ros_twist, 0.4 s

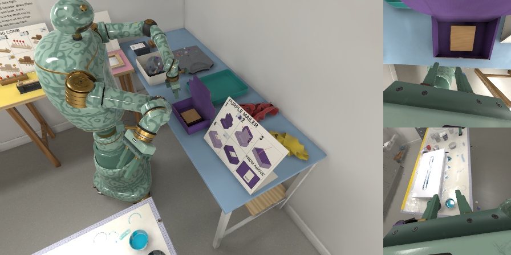R 208 -598 424, -60 -46 -65, -51 85 -13, 40. L 454 0 198, 8 9 -99, 9 -99 -8, 40. Base. Camera 345 -1003 1058, 13 64 -76, 98 -20 0

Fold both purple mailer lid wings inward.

right_twist: {linear: {x: 0.072, y: 0.024, z: 0.011}, angular: {x: -0.19, y: 1.29, z: 0.67}}
right_gripper: {position: 0.040}
left_twist: {linear: {x: 0.096, y: 0.102, z: 0.071}, angular: {x: 0.02, y: 0.15, z: -0.73}}
left_gripper: {position: 0.040}
cmd_vel: {linear: {x: 0.000, y: 0.000}, angular: {z: 0.000}}
